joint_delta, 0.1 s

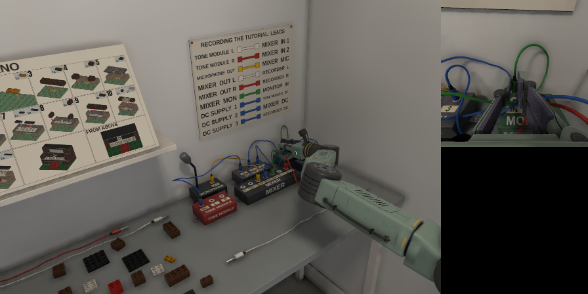R joints 6 94 109 69 -13 -58 76, 957 -441 96, 96 -21 -18, -21 -98 2, 11. Torso joints 582. Base. Camera 226 595 706, 66 -61 -43, -70 -71 -8

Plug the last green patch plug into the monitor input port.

R501498501499502500498495 B500500500
